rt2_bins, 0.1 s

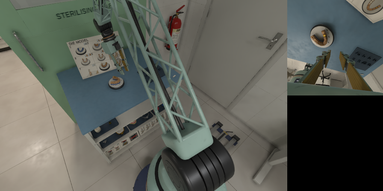R 784 -179 117, -33 -14 -93, 27 -96 5, 42. Base. Camera 42 165 761, 52 -37 -77, -58 -81 0

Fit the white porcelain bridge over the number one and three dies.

0 119 112 126 128 124 111 195 128 128 128
